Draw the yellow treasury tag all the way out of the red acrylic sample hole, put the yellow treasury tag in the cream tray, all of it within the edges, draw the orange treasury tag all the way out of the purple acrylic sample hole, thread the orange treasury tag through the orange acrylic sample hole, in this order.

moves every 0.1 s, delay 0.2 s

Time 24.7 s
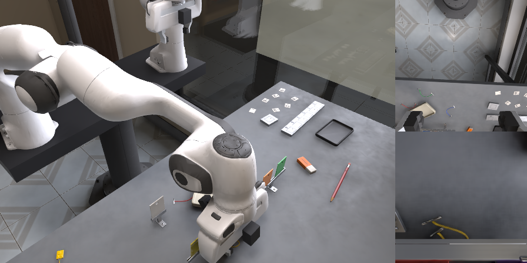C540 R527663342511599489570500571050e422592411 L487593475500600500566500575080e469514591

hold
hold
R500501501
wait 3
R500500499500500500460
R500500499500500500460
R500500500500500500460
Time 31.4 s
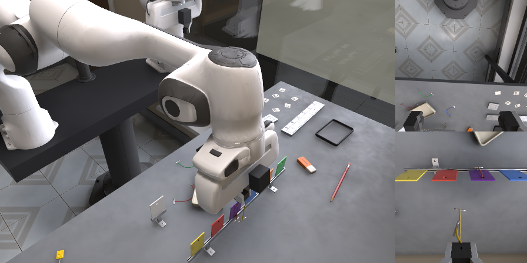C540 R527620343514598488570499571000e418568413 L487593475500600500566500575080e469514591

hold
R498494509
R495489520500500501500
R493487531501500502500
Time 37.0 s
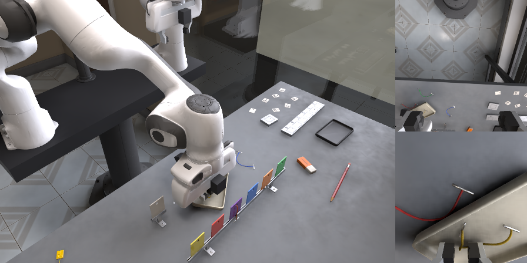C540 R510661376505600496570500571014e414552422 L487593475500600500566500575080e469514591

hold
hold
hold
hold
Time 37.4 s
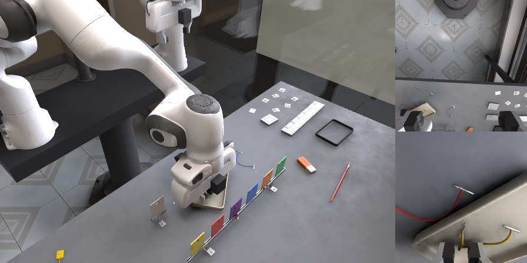C540 R510661376505600496570500571014e414552422 L487593475500600500566500575080e469514591

hold
R500489500500500500509 L510501498502503498460
R501478499499500500500 L521503495504506496460
R505472494497500497500 L532505492506509495460
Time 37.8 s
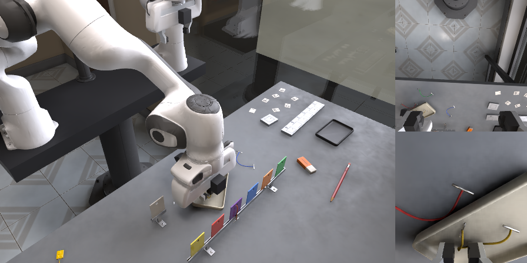C540 R510661376505600496570500571014e414552422 L487593475500600500567499575080e469514591

R507475490495500495500 L539505490507511493500
R511478483492500492500 L543506489508512492460
R514482480490500490500 L544506489509513492471
R515488481490500490500 L546506488509513491500
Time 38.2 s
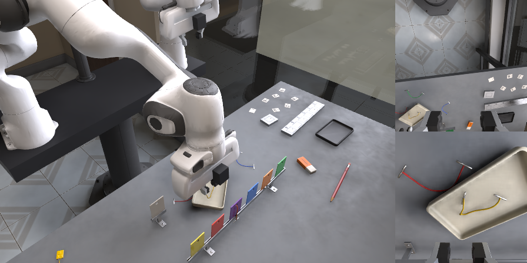C540 R512649372511599490570500571023e412548423 L502595472510599509576486563040e472514583

R514495482491500492500 L546506488509513491500
R514506483495500495500 L545506489508513491500
R515514483 L546506489508513491500
R512517486 L545506488508513491500
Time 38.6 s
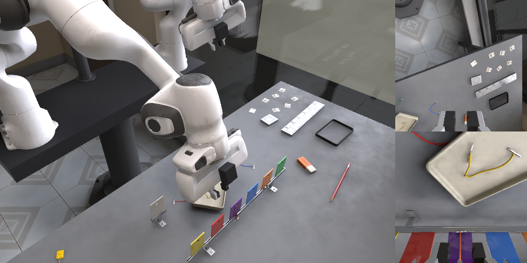C540 R519645364523594477570500571023e412548424 L522598467525595519585469543012e478517570

R509513491 L545506488508513491500
R504507496 L545505488508514491500
L546505488509514491500
R500500500 L545505488508514491500
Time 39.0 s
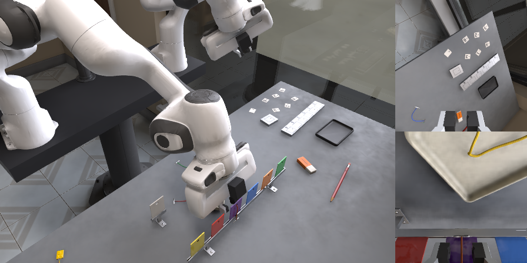C540 R524651359524594477570500571023e417557421 L542600462541588525586454520012e484521560

L544506487508513491500
L540505489507512491500
R500500500 L534504490506511493500
L525502494504508495500
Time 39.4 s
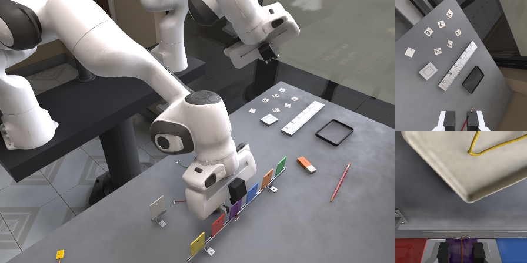C540 R524651359524594476570500571023e417557420 L562603457556578526582442496012e490526551

L516502495502505496500
L506501497
hold
hold
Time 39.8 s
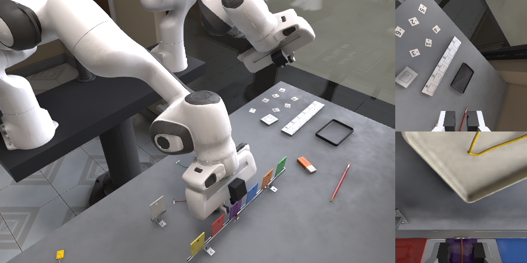C540 R524651359524594476570500571023e417557420 L572604454564573525577438484012e494530547

hold
hold
hold
hold
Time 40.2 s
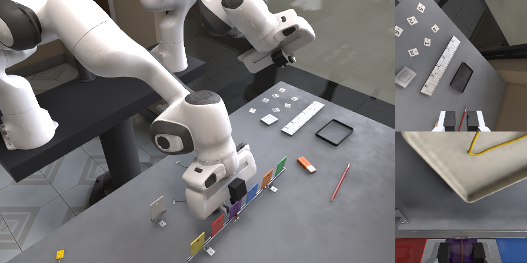C540 R524651359524594476570500571023e417557420 L572604454564573524576437484012e494530547

hold
hold
hold
hold
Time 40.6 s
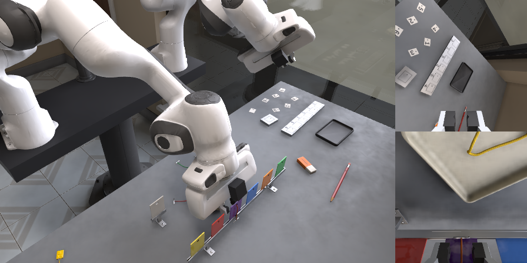C540 R524651359524594476570500571023e417557420 L572604454564573524576437484012e494530547

hold
hold
hold
hold
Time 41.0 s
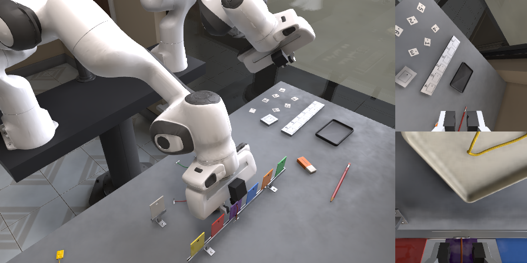C540 R524651359524594476570500571023e417557420 L572604454564573524576437484012e494530547

hold
hold
hold
hold
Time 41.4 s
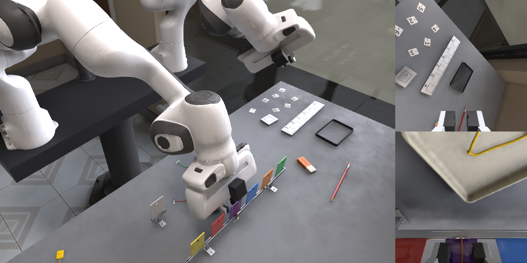C540 R524651359524594476570500571023e417557420 L572604454564573524576437484012e494530547

hold
hold
hold
hold
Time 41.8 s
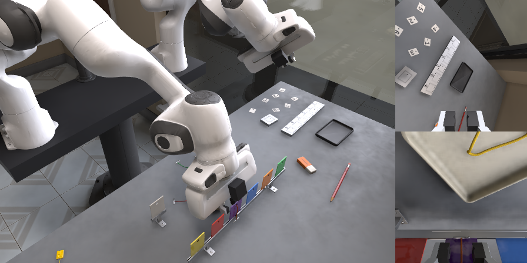C540 R524651359524594476570500571023e417557420 L572604454564573524576437484012e494530547

hold
hold
hold
R501500499500500500483
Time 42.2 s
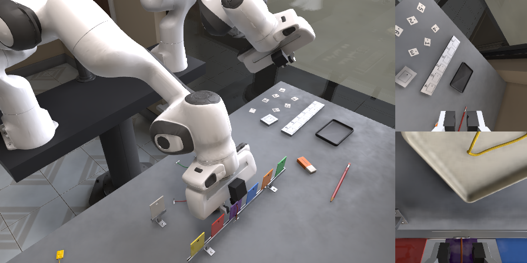C540 R524651359524594476570500571023e417557420 L572604454564573524576437484012e494530547

R502500498
hold
hold
hold
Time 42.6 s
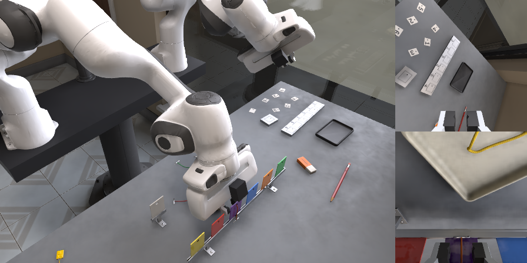C540 R524652358524594476570500571023e417558420 L572604454564573524576437484012e494530547

hold
hold
hold
hold
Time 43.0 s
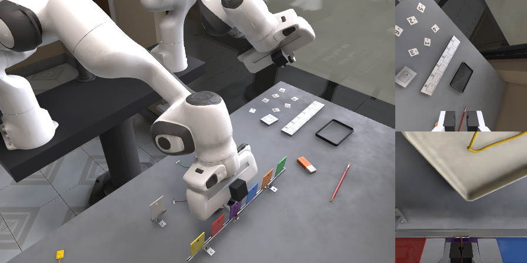C540 R524651358524594476570500571002e417558420 L572604454564573524576437484012e494530547

hold
R499497501
R498493502
R499491502
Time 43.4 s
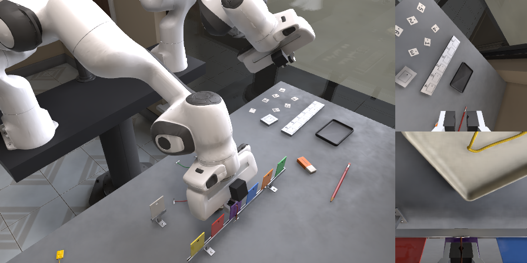C540 R524651358524594476570500571002e417558420 L572604454564573524576437484012e494530547

R499493501
R500495500
R501495499
R501495499
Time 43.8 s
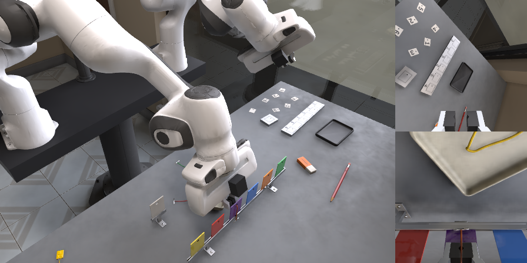C540 R524648359524594476570500571002e416556421 L572604454564573524576437484012e494530547

R501495498
hold
hold
hold
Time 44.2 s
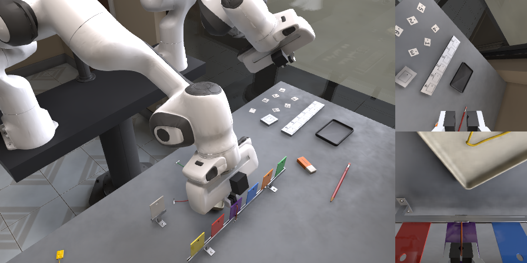C540 R524646358524594476570500571002e416555421 L572604454564573524576437484012e494530547

hold
hold
R500500500500500500521
hold
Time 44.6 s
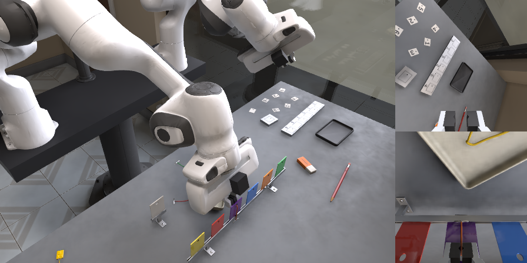C540 R524646358524594476570500571002e416555421 L572604454564573524576437484012e494530547

hold
hold
hold
hold
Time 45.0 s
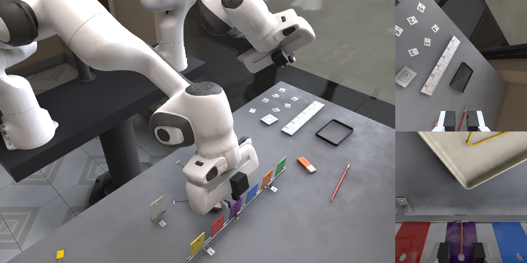C540 R524646358524594476570500571023e416555421 L572604454564573524576437484012e494530547

R500507501
R499514501
R500515500
R501509499
R501504499
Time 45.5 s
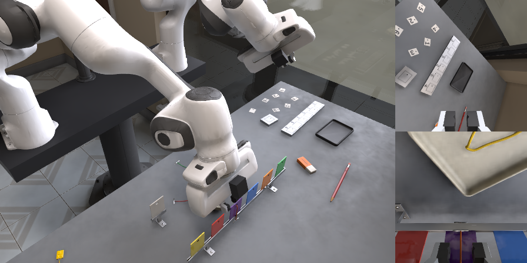C540 R524650358524594476570500571023e416557421 L572604454564573524576437484012e494530547

hold
hold
hold
R500499501500500500477
hold
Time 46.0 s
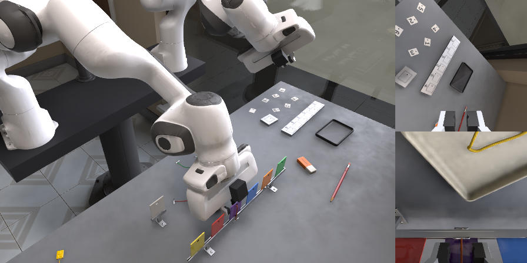C540 R524652358524594476570500571023e417558420 L572604454564573524576437484012e494530547

R500500500
hold
hold
hold
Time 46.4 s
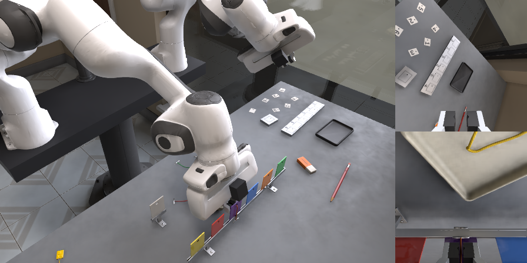C540 R524651358524594476570500571000e417558420 L572604454564573524576437484012e494530547

hold
hold
hold
hold
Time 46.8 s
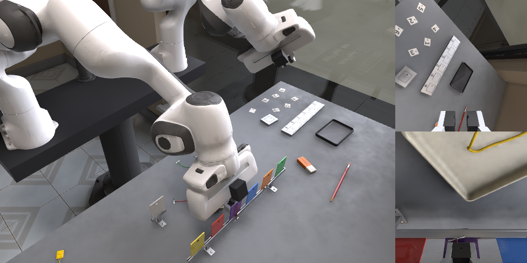C540 R524652358524594476570500571000e417558420 L572604454564573524576437484012e494530547

R499496501
R498493502
R499491502
R500493501
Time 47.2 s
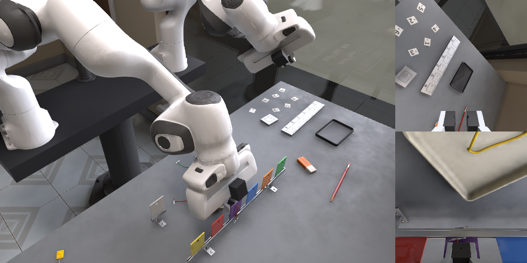C540 R524650358524594476570500571000e417558420 L572604454564573524576437484012e494530547

R500494499
R500495499
R501495499
R501496499
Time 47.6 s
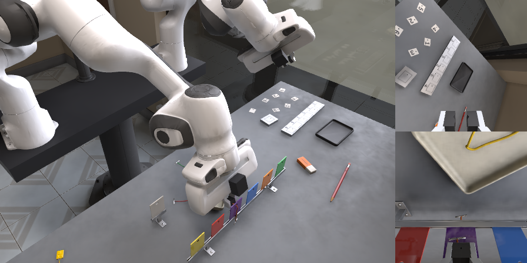C540 R524647359524594476570500571000e416556421 L572604454564573524576437484012e494530547

R501497499
hold
hold
hold
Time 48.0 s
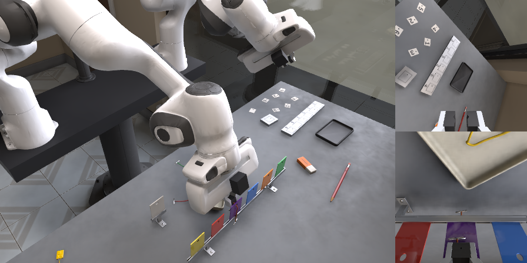C540 R524646358524594476570500571000e416555421 L572604454564573524576437484012e494530547

hold
R500500500500500500523
hold
hold
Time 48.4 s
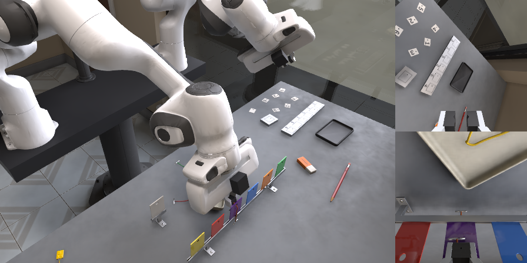C540 R524646358524594476570500571000e416555421 L572604454564573524576437484012e494530547

hold
hold
hold
hold
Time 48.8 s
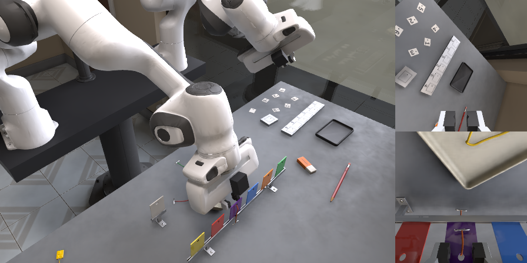C540 R524646358524594476570500571023e416555421 L572604454564573524576437484012e494530547

hold
hold
hold
hold
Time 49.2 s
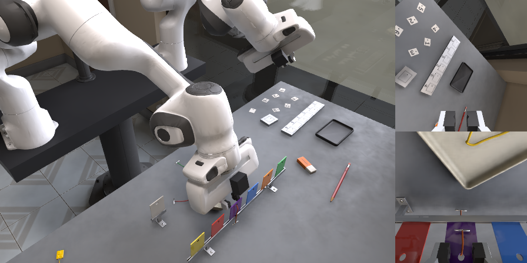C540 R524646358524594476570500571023e416555421 L572604454564573524576437484012e494530547

hold
hold
hold
hold
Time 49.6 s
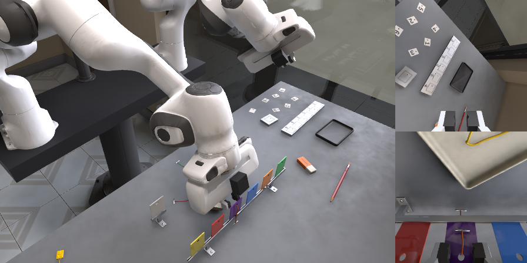C540 R524646358524594476570500571023e416555421 L572604454564573524576437484012e494530547

hold
hold
hold
hold
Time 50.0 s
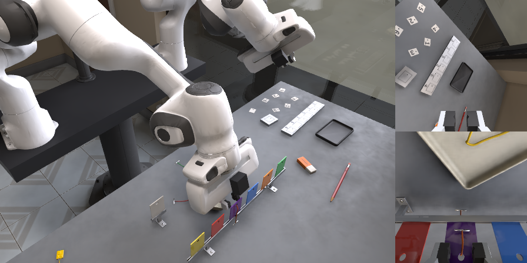C540 R524646358524594476570500571023e416555421 L572604454564573524576437484012e494530547

hold
R500502500503500503500
R500505500506500506500
R500508500509500509500
